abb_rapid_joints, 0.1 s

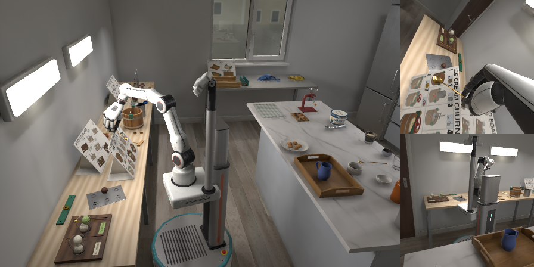R joints 60 17 80 -111 -100 95, 458 -415 331, 15 -17 -97, 70 72 -2, 0, tips 21 57 175, 30 79 177, 5 78 175, -16 62 160, -25 46 102. Torso joints 472. Base. Camera 446 1437 1242, -29 -83 -47, -95 32 1
MoveAbsJ [59.7,17.3,80.3,-111.0,-99.5,95.4], vmax, fine, tool0;
g_MoveTo 0.0;
Set_thumb [21.3,57.1,175.3];
Set_index [29.7,78.9,177.3];
Set_middle [5.5,77.5,175.0];
Set_ring [-15.7,62.2,160.2];
Set_little [-25.1,45.7,102.5];
Set_torso [472.5];
Set_base [0.0,0.0,0.0];

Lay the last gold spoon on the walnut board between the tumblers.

MoveAbsJ [56.9,11.7,89.6,-108.9,-91.0,96.3], vmax, fine, tool0;
Set_thumb [20.9,67.1,171.7];
Set_index [29.7,73.7,175.5];
Set_middle [5.8,72.9,172.9];
Set_ring [-15.9,61.8,160.4];
Set_little [-24.4,46.0,102.4];
